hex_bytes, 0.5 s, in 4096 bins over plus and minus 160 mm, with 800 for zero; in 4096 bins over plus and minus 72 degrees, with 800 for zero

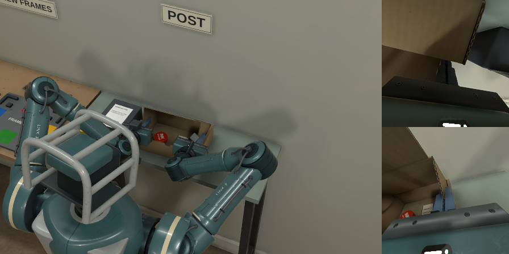R 31 1172 1131, 37 23 90, 92 4 -39, 2. L -159 1171 1207, 33 24 91, -94 3 33, 2. Base. Camera 1266, 0 71 71, 100 0 0

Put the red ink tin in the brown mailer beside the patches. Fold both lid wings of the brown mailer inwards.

7E080D7FE80E834800F7C8207FF7F58057D2802F77800800800
